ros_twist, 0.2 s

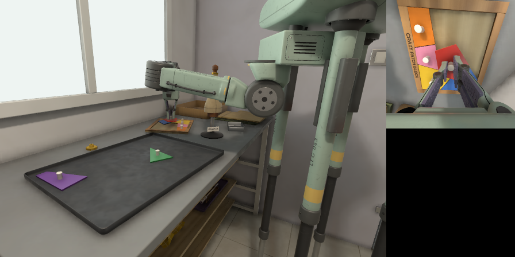R 556 -483 63, 0 0 -100, 100 -6 0, 11. Base. Camera 443 665 319, -1 -96 -27, -100 0 2

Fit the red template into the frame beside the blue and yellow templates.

twist: {linear: {x: -0.003, y: 0.003, z: -0.051}, angular: {x: 0.00, y: 0.00, z: 0.02}}
gripper: {position: 0.000}
cmd_vel: {linear: {x: 0.000, y: 0.000}, angular: {z: 0.00}}
